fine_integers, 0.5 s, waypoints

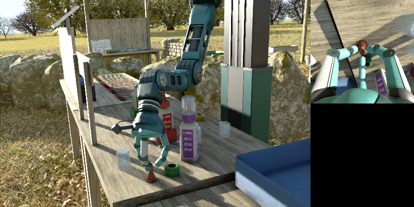R 481 342 856, 0 0 -100, -60 -80 0, 27, tips 0 -22 152, 19 11 152, -19 11 153. Base. Camera 740 1091 1250, -34 -90 -26, -93 37 -5
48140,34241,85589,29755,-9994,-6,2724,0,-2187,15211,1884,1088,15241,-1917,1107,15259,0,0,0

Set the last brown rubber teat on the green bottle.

48164,34182,84269,29769,-10023,-102,1137,0,-1467,15219,1183,699,15258,-1172,692,15281,7,0,3
